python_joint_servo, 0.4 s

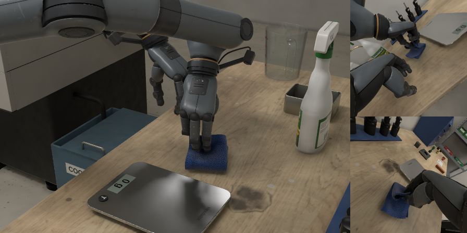R joints 98 53 -109 71 -82 100 -30, 574 -259 51, 3 3 -100, -49 -87 -4, 1, tips 17 40 123, 24 57 124, 6 57 124, -14 43 57. L joints 90 43 -88 108 69 -47 43, 539 -100 69, -2 3 -100, -62 79 4, 39, tips 17 -19 124, 26 -75 125, 6 -75 125, -15 -75 121. Torso joints 621. Camera 323 -1056 536, 21 87 -45, 97 -24 -1
right.servo_j([1.709, 0.919, -1.903, 1.233, -1.428, 1.738, -0.525])
right.gripper.move(0.001)
right.move_thumb(0.017, 0.040, 0.123)
right.move_index(0.024, 0.057, 0.124)
right.move_middle(0.006, 0.057, 0.124)
right.move_ring(-0.014, 0.043, 0.057)
left.servo_j([1.562, 0.743, -1.532, 1.892, 1.197, -0.812, 0.752])
left.gripper.move(0.039)
left.move_thumb(0.017, -0.019, 0.124)
left.move_index(0.026, -0.075, 0.125)
left.move_middle(0.006, -0.075, 0.125)
left.move_ring(-0.015, -0.075, 0.121)
torso.move(0.621)

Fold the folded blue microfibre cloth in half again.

right.servo_j([1.707, 0.849, -1.919, 1.173, -1.442, 1.777, -0.531])
right.gripper.move(0.000)
right.move_thumb(0.017, 0.045, 0.121)
right.move_index(0.024, 0.052, 0.123)
right.move_middle(0.006, 0.053, 0.123)
right.move_ring(-0.014, 0.043, 0.058)
left.servo_j([1.561, 0.745, -1.533, 1.891, 1.198, -0.810, 0.749])
left.gripper.move(0.040)
